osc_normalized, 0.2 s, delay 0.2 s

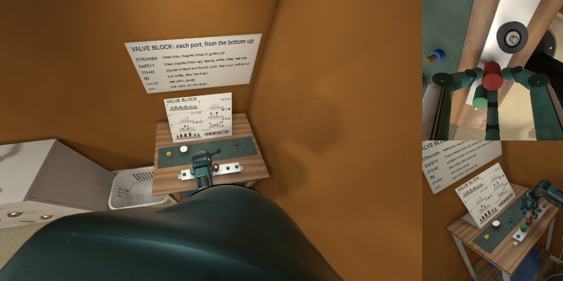R 368 163 89, -1 0 -100, -94 -33 1, 33, tips 0 -26 152, 21 12 153, -21 12 153. Base. Head 20 57. Camera 96 23 844, 51 18 -84, 34 -94 0

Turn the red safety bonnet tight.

[0.002, 0.001, -0.001, -0.007, -0.008, -0.690, 0.81, 0.000, 0.008, -0.006, -0.008, -0.006, -0.008, 0.010, -0.003, -0.006, 0.000, 0.000, 0.000, 0.000, 0.000]
